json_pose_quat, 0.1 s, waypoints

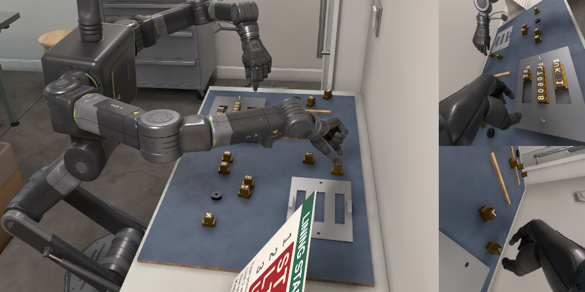R 723 -147 945, 63 -5 -77, 7 100 0, 17, tips 15 24 124, 15 69 126, 6 43 74, -10 40 66, -21 39 59. L 460 165 987, -1 0 -100, -50 87 1, 17, tips 15 -25 124, 15 -70 126, 7 -43 74, -10 -40 66, -22 -40 59. Base. Camera 639 -1216 1670, -18 82 -55, 98 18 -5
{"right": {"position": [0.723, -0.147, 0.945], "rotation": [0.336, 0.032, 0.941, -0.013], "gripper": 0.017, "thumb": [0.015, 0.024, 0.124], "index": [0.015, 0.069, 0.126], "middle": [0.006, 0.043, 0.074], "ring": [-0.010, 0.040, 0.066], "little": [-0.021, 0.039, 0.059]}, "left": {"position": [0.460, 0.165, 0.987], "rotation": [0.007, 0.258, -0.966, -0.001], "gripper": 0.017, "thumb": [0.015, -0.025, 0.124], "index": [0.015, -0.070, 0.126], "middle": [0.007, -0.043, 0.074], "ring": [-0.010, -0.040, 0.066], "little": [-0.022, -0.040, 0.059]}, "base": [0.000, 0.000, 0.000]}

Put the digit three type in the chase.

{"right": {"position": [0.724, -0.147, 0.945], "rotation": [0.311, 0.122, 0.941, -0.043], "thumb": [0.015, 0.024, 0.125], "index": [0.016, 0.069, 0.126]}, "left": {"position": [0.507, 0.186, 0.987], "rotation": [0.002, 0.440, -0.898, 0.000], "thumb": [0.015, -0.024, 0.124], "index": [0.016, -0.069, 0.126], "middle": [0.007, -0.043, 0.075], "ring": [-0.010, -0.041, 0.065]}}
